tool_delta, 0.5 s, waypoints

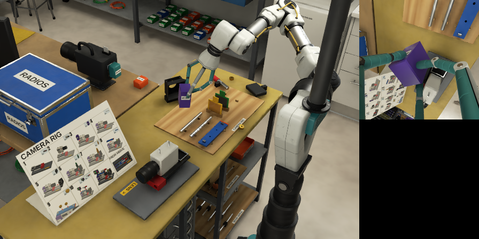R 56 1018 1408, -39 92 2, 56 26 -79, 36, tips 0 -33 199, -2 1 193, -32 20 200. Base. Camera 1300, 0 64 77, 100 -1 0

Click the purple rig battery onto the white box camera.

R411586550464489425485t499527493i495498498m529466486 B500500500
